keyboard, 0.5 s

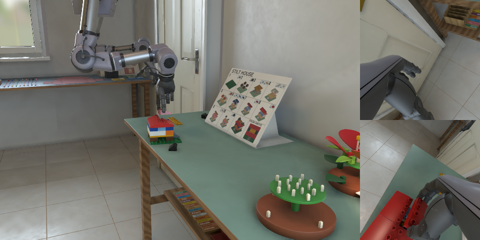R -75 311 1312, 5 97 -25, -19 26 95, 57, tips 15 10 124, 24 82 125, 5 83 125, -12 43 55, -28 40 51. L -216 277 1957, -49 85 20, -87 -48 -13, 96, tips 15 12 123, 26 -105 124, 5 -106 125, -16 -106 122, -39 -101 104. Base. Camera 428, 0 26 97, 100 0 0

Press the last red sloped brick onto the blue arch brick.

R> f12 w3 i1 q1 x15
